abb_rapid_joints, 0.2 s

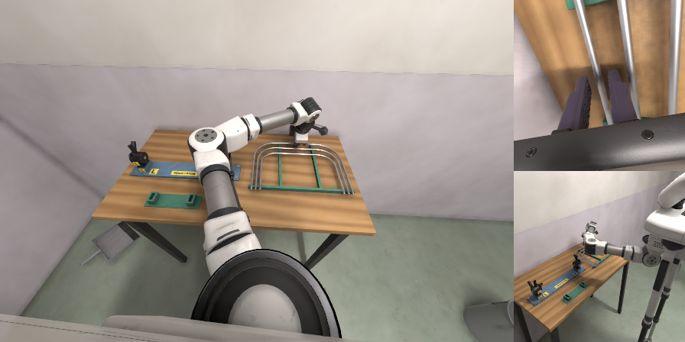R joints -32 91 92 88 107 78 30, 876 -116 34, 36 2 -93, -93 -3 -37, 21. Torso joints 561. Base. Camera 247 7 549, 65 6 -76, 9 -100 0
MoveAbsJ [-31.8,91.5,91.6,87.9,107.1,77.6,29.8], vmax, fine, tool0;
g_MoveTo 20.6;
Set_torso [561.4];
Set_base [0.0,0.0,0.0];

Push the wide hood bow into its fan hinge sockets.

MoveAbsJ [-31.6,90.4,92.2,86.8,107.7,76.2,30.3], vmax, fine, tool0;
g_MoveTo 0.0;
Set_base [-0.1,0.1,0.0];
